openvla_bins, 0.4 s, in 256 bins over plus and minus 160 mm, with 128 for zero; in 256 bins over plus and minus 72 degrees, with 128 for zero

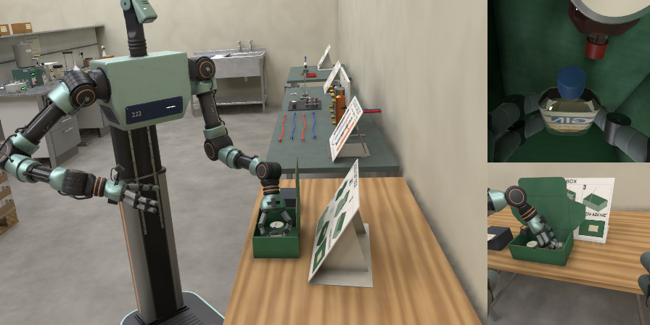R -282 107 1415, 96 20 21, 14 32 -94, 126, tips 0 -75 146, 12 74 147, -12 74 147. L 115 260 1601, 10 98 -17, 99 -10 4, 41, tips 0 30 145, 12 -28 146, -12 -29 146. Base. Camera 1599, -7 -94 -32

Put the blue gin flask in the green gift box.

128 128 128 128 128 128 255 128 128 128 128 128 128 128 128 128 130 146 134 128 128 128 53 128 128 128 128 128 128 128 128 128 128 128 128
